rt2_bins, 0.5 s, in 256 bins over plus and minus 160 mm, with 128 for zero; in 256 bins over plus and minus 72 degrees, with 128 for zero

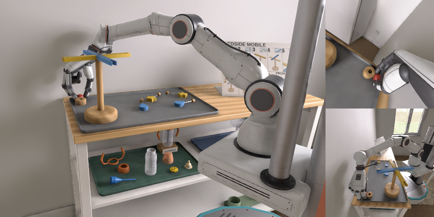R 833 225 36, -1 0 -100, 40 92 0, 25, tips 21 41 177, 34 87 178, 9 87 178, -14 57 94, -30 55 84. Camera -208 819 431, 62 -69 -36, -73 -68 4

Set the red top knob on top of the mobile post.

0 127 128 127 128 128 128 243 129 142 124 127 121 126 128 121 126 128 128 122 129 129 123
